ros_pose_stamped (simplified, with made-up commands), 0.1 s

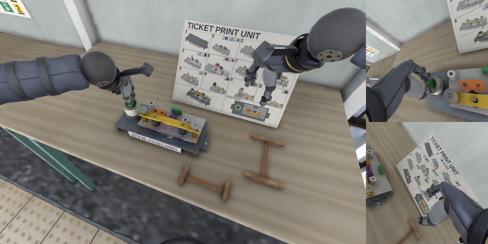R 508 -209 1053, 1 0 -100, 98 17 1, 64, tips 15 7 125, 24 86 126, 7 86 125, -10 40 66, -21 39 60. L 577 172 958, 1 -1 -100, -99 -15 -1, 10, tips 15 -32 124, 24 -56 125, 7 -57 125, -10 -42 56, -22 -42 51. Base. Head 0 50. Camera 137 -11 1373, 64 1 -77, 0 -100 -1
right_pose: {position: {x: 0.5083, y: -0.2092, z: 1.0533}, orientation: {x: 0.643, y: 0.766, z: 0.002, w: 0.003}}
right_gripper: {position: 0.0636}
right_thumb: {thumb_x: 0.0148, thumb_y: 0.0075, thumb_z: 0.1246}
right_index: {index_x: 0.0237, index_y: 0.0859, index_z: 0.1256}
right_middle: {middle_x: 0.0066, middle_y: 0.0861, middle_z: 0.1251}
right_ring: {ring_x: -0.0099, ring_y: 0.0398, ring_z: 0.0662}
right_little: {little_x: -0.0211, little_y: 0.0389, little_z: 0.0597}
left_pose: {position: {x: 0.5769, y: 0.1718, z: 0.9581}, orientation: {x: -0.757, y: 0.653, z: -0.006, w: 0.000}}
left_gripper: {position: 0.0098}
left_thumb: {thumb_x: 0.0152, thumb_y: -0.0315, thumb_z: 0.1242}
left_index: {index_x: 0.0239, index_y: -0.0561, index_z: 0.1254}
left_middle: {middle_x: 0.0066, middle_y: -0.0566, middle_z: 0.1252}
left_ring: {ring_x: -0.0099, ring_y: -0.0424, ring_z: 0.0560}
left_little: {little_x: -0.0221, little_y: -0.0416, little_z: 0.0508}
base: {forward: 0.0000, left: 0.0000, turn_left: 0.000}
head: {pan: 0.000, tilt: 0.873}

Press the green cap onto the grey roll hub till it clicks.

right_pose: {position: {x: 0.5094, y: -0.2089, z: 1.0526}, orientation: {x: 0.643, y: 0.766, z: 0.001, w: 0.003}}
right_gripper: {position: 0.0634}
right_thumb: {thumb_x: 0.0148, thumb_y: 0.0072, thumb_z: 0.1246}
right_index: {index_x: 0.0236, index_y: 0.0863, index_z: 0.1256}
right_middle: {middle_x: 0.0067, middle_y: 0.0863, middle_z: 0.1252}
right_ring: {ring_x: -0.0099, ring_y: 0.0406, ring_z: 0.0654}
right_little: {little_x: -0.0209, little_y: 0.0388, little_z: 0.0598}
left_pose: {position: {x: 0.5760, y: 0.1719, z: 0.9458}, orientation: {x: -0.757, y: 0.653, z: -0.003, w: -0.002}}
left_gripper: {position: 0.0000}
left_thumb: {thumb_x: 0.0162, thumb_y: -0.0470, thumb_z: 0.1197}
left_index: {index_x: 0.0229, index_y: -0.0506, index_z: 0.1234}
left_middle: {middle_x: 0.0055, middle_y: -0.0480, middle_z: 0.1212}
left_ring: {ring_x: -0.0099, ring_y: -0.0434, ring_z: 0.0560}
left_little: {little_x: -0.0218, little_y: -0.0416, little_z: 0.0507}
